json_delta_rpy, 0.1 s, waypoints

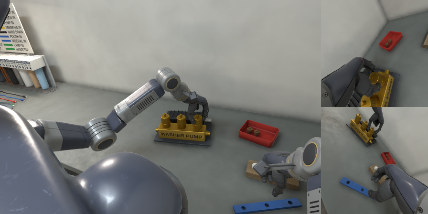R 447 -339 96, 0 0 -100, 84 54 0, 28, tips 15 26 125, 24 68 126, 7 69 126, -10 41 66, -22 39 59. L 638 -39 106, 0 0 -100, -91 42 0, 31, tips 15 -24 124, 24 -69 125, 7 -70 125, -9 -40 59, -21 -40 54. Base. Camera -1 -333 594, 69 51 -51, 54 -84 -11

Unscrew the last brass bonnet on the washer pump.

{"right": {"position": {"x": 0.2, "y": -0.4, "z": -0.3}, "rotation": {"roll": -0.2, "pitch": 0.2, "yaw": -0.8}, "thumb": {"thumb_x": 0.1, "thumb_y": -0.8, "thumb_z": 0.1}, "index": {"index_x": 0.0, "index_y": 0.1, "index_z": 0.0}, "middle": {"middle_x": 0.0, "middle_y": 0.1, "middle_z": 0.0}, "ring": {"ring_x": 0.0, "ring_y": 0.0, "ring_z": -0.2}, "little": {"little_x": 0.2, "little_y": 0.0, "little_z": 0.0}}, "left": {"position": {"x": 0.3, "y": 1.3, "z": -0.7}, "rotation": {"roll": 0.0, "pitch": 0.0, "yaw": 39.1}, "grip": 0.16, "thumb": {"thumb_x": 1.0, "thumb_y": -12.2, "thumb_z": -2.6}, "index": {"index_x": -0.9, "index_y": 6.0, "index_z": -2.0}, "middle": {"middle_x": -0.9, "middle_y": 7.9, "middle_z": -2.5}, "ring": {"ring_x": -0.5, "ring_y": -0.5, "ring_z": -2.1}, "little": {"little_x": -0.1, "little_y": -1.2, "little_z": -2.3}}, "base": {"forward": 0.0, "left": 0.2, "turn_left": 0.0}}
